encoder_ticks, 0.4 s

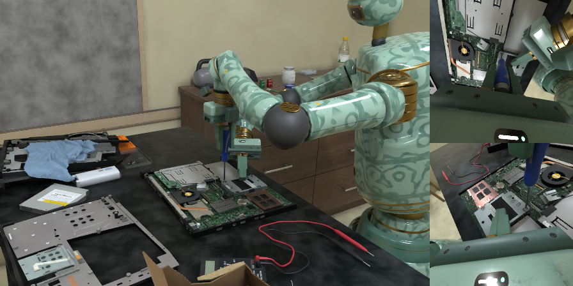R joints 79 2 -79 75 -93 54 -65, 483 212 35, -21 83 -52, 97 24 0, 0. L joints 100 49 -72 106 137 -130 -123, 528 240 137, -1 -1 -100, -73 -68 1, 24. Torso joints 168. Camera 288 1239 532, 24 -90 -36, -96 -26 1
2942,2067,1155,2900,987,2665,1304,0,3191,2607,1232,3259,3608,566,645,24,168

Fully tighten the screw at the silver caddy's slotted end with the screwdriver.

2942,2064,1150,2895,984,2666,1305,0,3278,2619,1118,3267,3587,667,1117,0,168
